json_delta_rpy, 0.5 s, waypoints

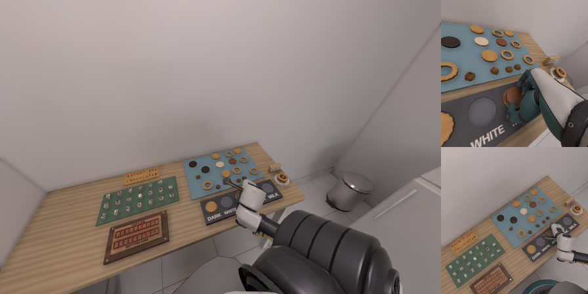R 295 -387 30, 22 10 -97, 42 -91 0, 27, tips 16 18 107, 16 76 108, 6 45 65, -10 43 57, -22 41 52. Base. Camera 59 -60 661, 58 -49 -65, -64 -77 0

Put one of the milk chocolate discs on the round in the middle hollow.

{"arm": {"position": {"x": -1.2, "y": -0.2, "z": -9.7}, "rotation": {"roll": 0.0, "pitch": 0.1, "yaw": 0.0}, "grip": 0.12, "thumb": {"thumb_x": -0.2, "thumb_y": 3.9, "thumb_z": -1.0}, "index": {"index_x": 0.6, "index_y": -4.4, "index_z": -1.5}, "middle": {"middle_x": 0.0, "middle_y": 0.1, "middle_z": 0.0}, "ring": {"ring_x": -0.1, "ring_y": 0.3, "ring_z": -0.2}, "little": {"little_x": 0.3, "little_y": 0.0, "little_z": 0.0}}}
